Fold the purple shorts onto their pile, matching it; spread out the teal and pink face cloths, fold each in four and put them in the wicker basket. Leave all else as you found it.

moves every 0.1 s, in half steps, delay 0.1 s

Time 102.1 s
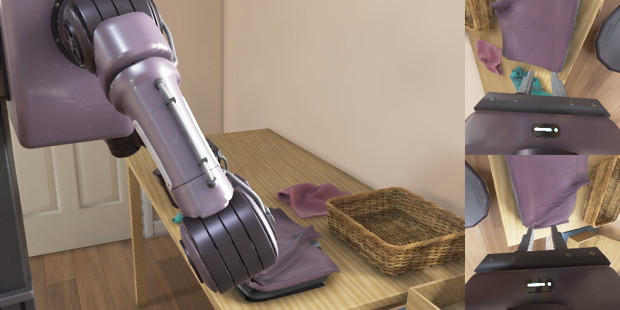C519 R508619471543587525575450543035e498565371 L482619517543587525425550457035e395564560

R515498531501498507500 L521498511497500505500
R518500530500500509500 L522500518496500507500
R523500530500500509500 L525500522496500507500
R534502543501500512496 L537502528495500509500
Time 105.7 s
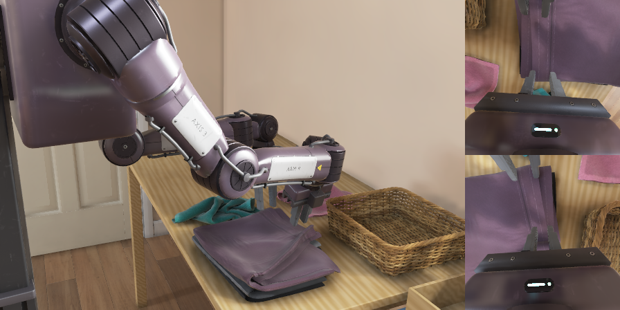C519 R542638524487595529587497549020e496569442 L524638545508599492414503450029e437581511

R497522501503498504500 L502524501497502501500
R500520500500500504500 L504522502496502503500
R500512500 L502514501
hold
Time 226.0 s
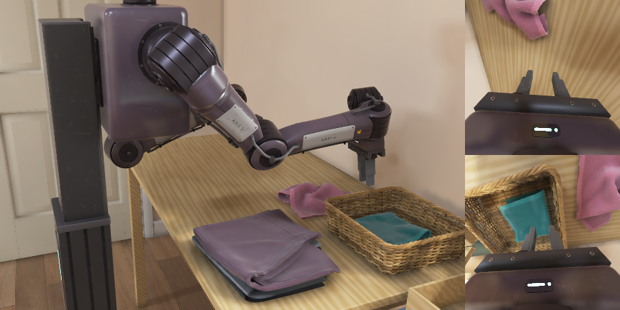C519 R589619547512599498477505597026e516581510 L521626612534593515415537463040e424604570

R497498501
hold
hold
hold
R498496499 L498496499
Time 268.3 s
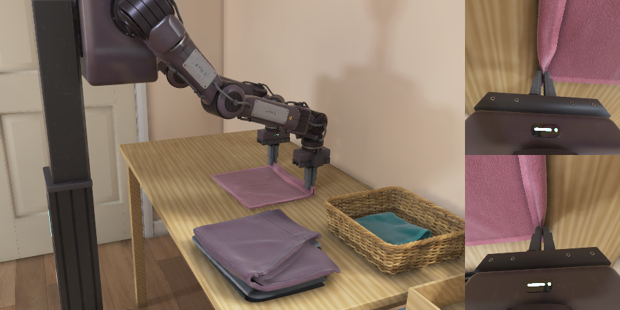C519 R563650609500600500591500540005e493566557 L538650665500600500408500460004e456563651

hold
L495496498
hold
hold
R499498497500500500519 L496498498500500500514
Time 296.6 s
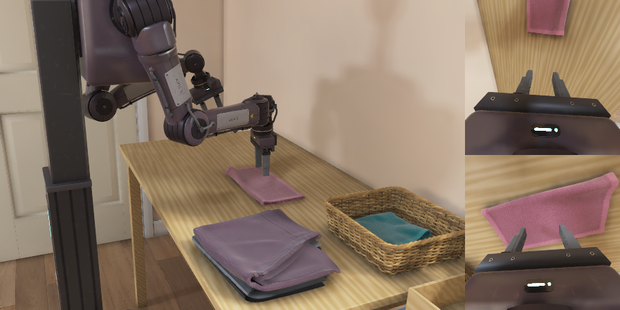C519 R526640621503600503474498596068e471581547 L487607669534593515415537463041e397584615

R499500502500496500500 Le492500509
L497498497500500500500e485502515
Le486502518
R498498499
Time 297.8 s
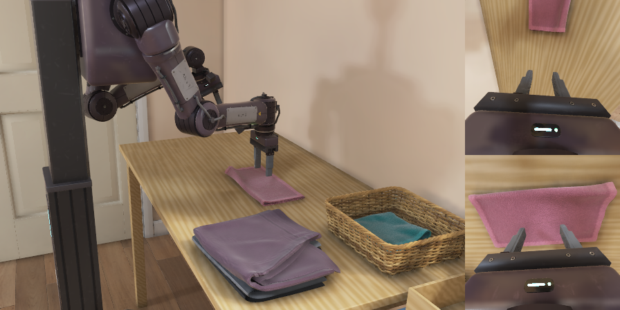C519 R527642625500600500460500592071e477577553 L487604671534593515415537463041e397584615

hold
hold
hold
R499516497
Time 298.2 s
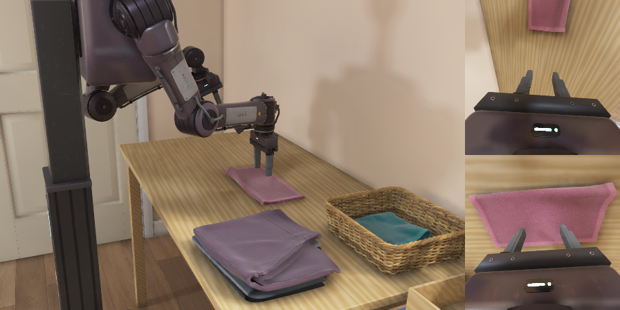C519 R526642625500600500460500592071e477577553 L486604671534593515415537463041e397584615

R499534497
R499536497
R499530497
R498524499
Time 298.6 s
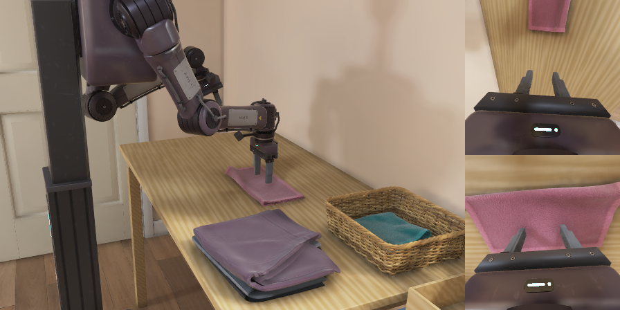C519 R527649625500600500460500592071e479576552 L486604671534593515415537463041e397584616

R498520499
R498514499
R499508497500500500497
R499506497
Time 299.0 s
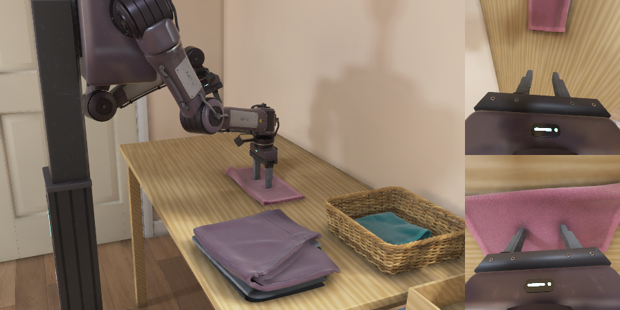C519 R527653625500600500460500592071e480576553 L486604671534593515415537463041e397584616

hold
R499504497500498500496
R499504497500498500494
R497504497500500500500
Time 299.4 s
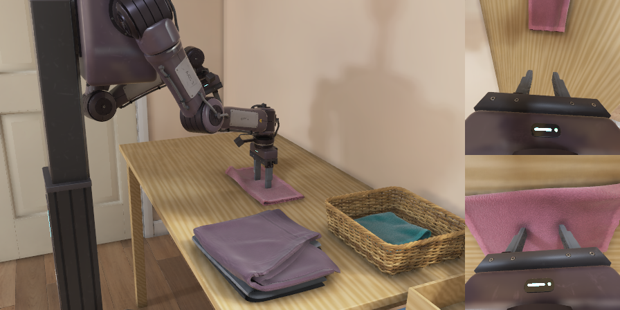C519 R527653625500600500459500591063e481575553 L486604671534593515415537463041e397584616

R497504497500500500490
hold
hold
hold
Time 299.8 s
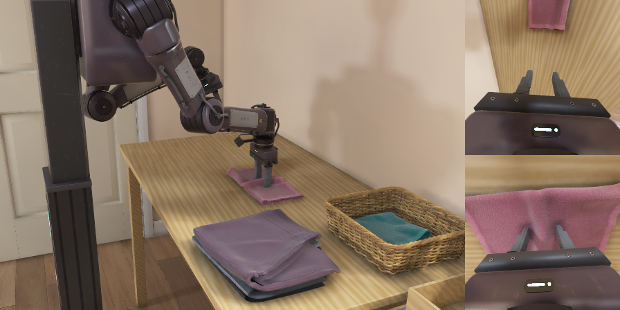C519 R527653625500600500459500591054e480575553 L486604671534593515415537463041e397584616

R498504495500500500493
hold
hold
hold
R497504497500500500492
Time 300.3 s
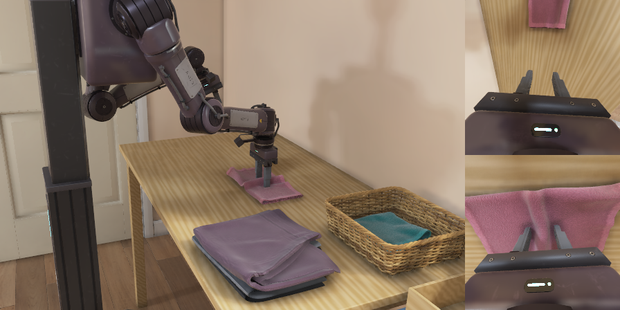C519 R527653625501600500460500591047e480576553 L486604671534593515415537463041e397584616

hold
hold
hold
R497504497499500502491
hold
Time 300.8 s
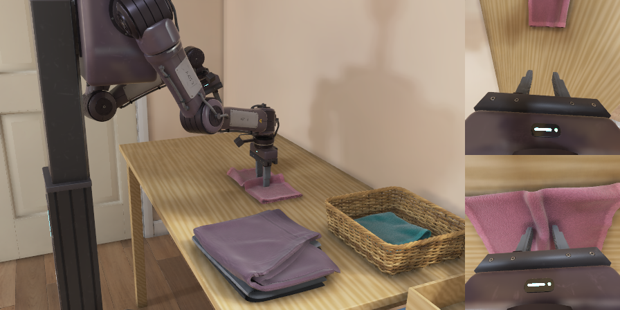C519 R527653625501600501460500591033e480576552 L486604671534593515415537463041e397584616

hold
hold
R497504497500500500492
hold
hold
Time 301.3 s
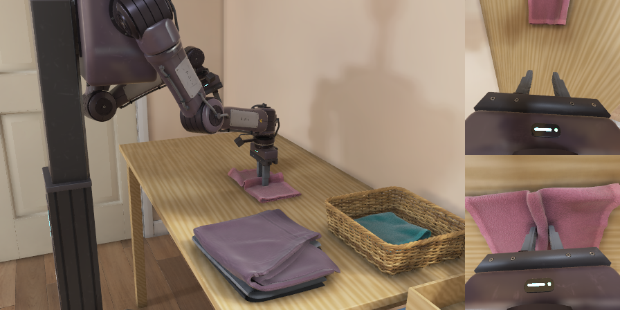C519 R527653625500600500460500592024e480575553 L486604671534593515415537463041e397584616

hold
R498504495500500500492
hold
hold
R497504497500500500491
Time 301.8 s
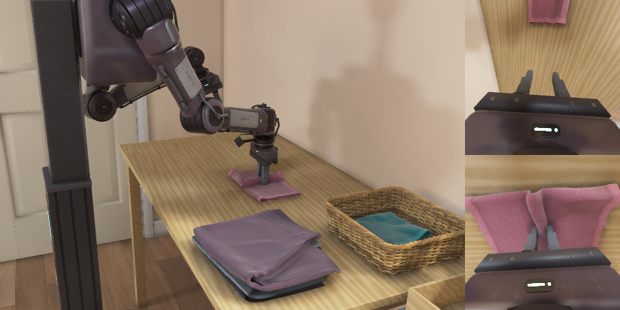C519 R527653625500600501460499592017e480576553 L486604671534593515415537463041e397584616

hold
R496506494497500501494
R496506494497500501494
R495506496500500500495
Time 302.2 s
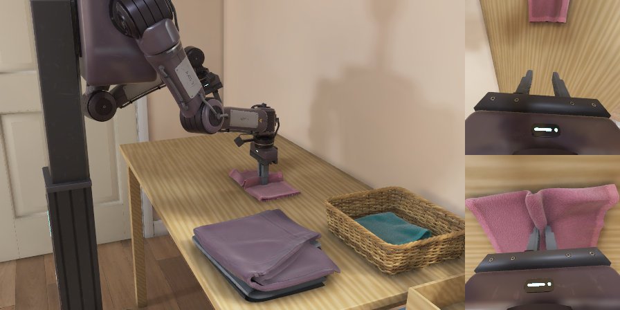C519 R527652625500600500460500592011e480575553 L486604671534593515415537463041e397584616

R495506496500500500495
R496506494499500502495
hold
hold
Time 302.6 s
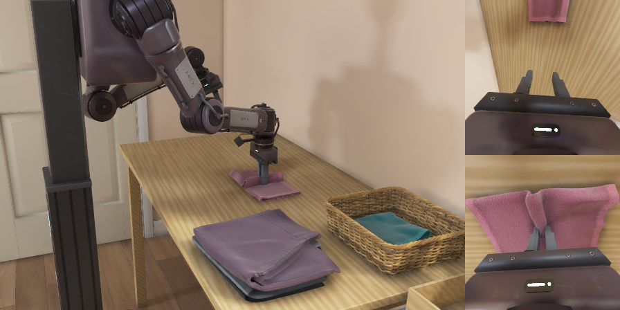C519 R527652625500600500460500592011e480576553 L486604671534593515415537463041e397584616

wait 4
R497506497
Re521488503
Re533482504
Re535480504
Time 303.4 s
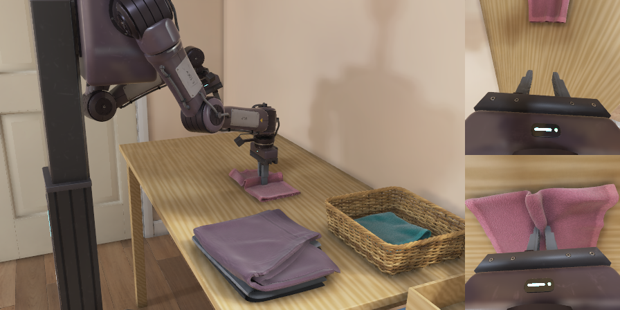C519 R527652625501600500460500592010e482575553 L486604671534593515415537463041e397584616

Re537476505
Re536474507
R495506496e535472509
Re535470511
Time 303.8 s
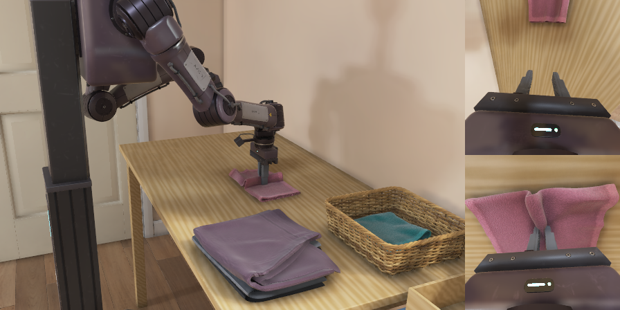C519 R527652625501600500460500592010e489570554 L486604671534593515415537463041e397584616

Re532470512
Re529470513 Le499500508
Re527468514
Re524468515
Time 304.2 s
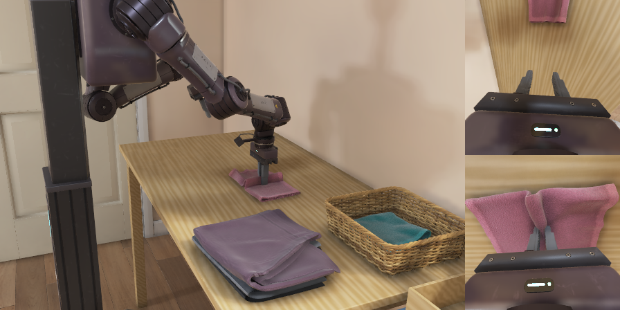C519 R527652625500600500460500592010e496564556 L486604671534593515415537463041e397584616

Re519470517
Re517470516
Re516470518
Re512472518
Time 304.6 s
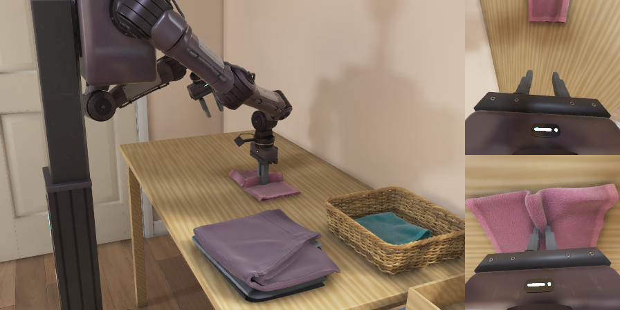C519 R527653625500600500460500592010e501558559 L486604671534593515415537463041e397584616

Re510474517
Re508474517
Re507474518
Re505474518
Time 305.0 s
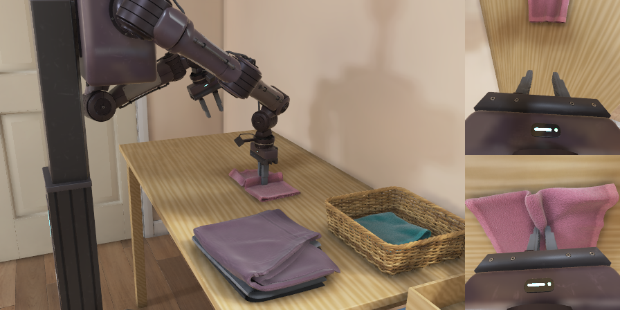C519 R527652625500600500460500592010e505552561 L486604671534593515415537463041e397584616

Re504474517
Re503476519
Re501476518
Re501476518
